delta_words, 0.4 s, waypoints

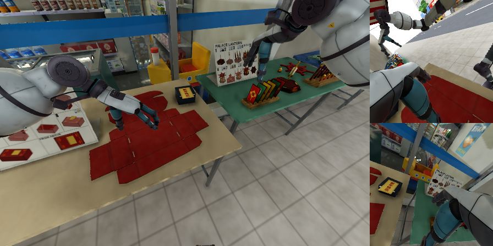R 291 236 518, 0 100 0, 0 0 100, 119, tips 21 -14 152, 30 130 154, 6 130 155. L -190 377 323, 9 100 0, -100 9 0, 119, tips 21 14 152, 30 -130 154, 6 -130 154. Base. Head 0 48. Camera 1345, 0 74 67, 100 0 0

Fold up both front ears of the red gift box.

R right 1 down 1 away 1 tipaway 0 L right 1 tipaway 0 B514462573
